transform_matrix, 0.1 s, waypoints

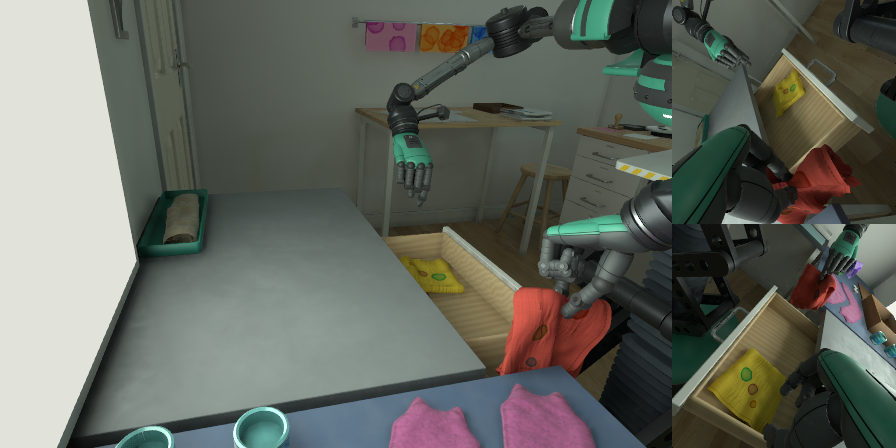R 352 -353 793, 1 0 -100, 1 100 0, 22, tips 15 22 124, 15 73 126, 7 44 74, -10 40 66, -21 39 59. L 347 94 804, 24 0 -97, 1 100 0, 0, tips 15 -38 124, 17 -53 125, 7 -45 63, -10 -43 56, -22 -42 51. Base. Camera 731 447 1089, -22 -89 -39, -97 23 2
right matrix: -1.000 0.013 0.007 0.352 0.013 1.000 -0.003 -0.353 -0.007 -0.003 -1.000 0.793; gripper: 0.022; thumb: 0.015 0.022 0.124; index: 0.015 0.073 0.126; middle: 0.007 0.044 0.074; ring: -0.010 0.040 0.066; little: -0.021 0.039 0.059
left matrix: -0.971 0.008 0.237 0.347 0.008 1.000 0.000 0.094 -0.237 0.002 -0.972 0.804; gripper: 0.000; thumb: 0.015 -0.038 0.124; index: 0.017 -0.053 0.125; middle: 0.007 -0.045 0.063; ring: -0.010 -0.043 0.056; little: -0.022 -0.042 0.051
base: 0.000 0.000 0.000

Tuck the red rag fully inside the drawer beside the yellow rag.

right matrix: -1.000 0.013 0.006 0.352 0.013 1.000 -0.003 -0.353 -0.006 -0.003 -1.000 0.794; gripper: 0.023; index: 0.016 0.073 0.126; middle: 0.006 0.044 0.075; ring: -0.010 0.040 0.067
left matrix: -0.974 0.009 0.227 0.346 0.010 1.000 0.001 0.072 -0.227 0.003 -0.974 0.793; thumb: 0.019 -0.065 0.112; index: 0.022 -0.028 0.111; little: -0.021 -0.042 0.051
